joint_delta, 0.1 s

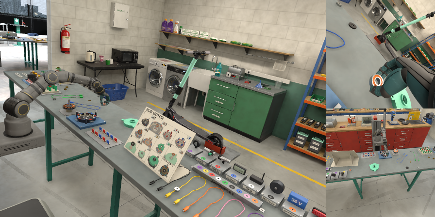R joints -22 51 -32 59 37 40 -19, 686 76 121, 0 0 -100, 99 12 0, 27, tips 13 18 104, 18 58 105, 3 58 105. Torso joints 553. Base. Camera -276 -1400 773, 70 62 -34, 69 -70 15

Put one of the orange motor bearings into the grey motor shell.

R408321476767490419438485t502523493i500484495m500493498
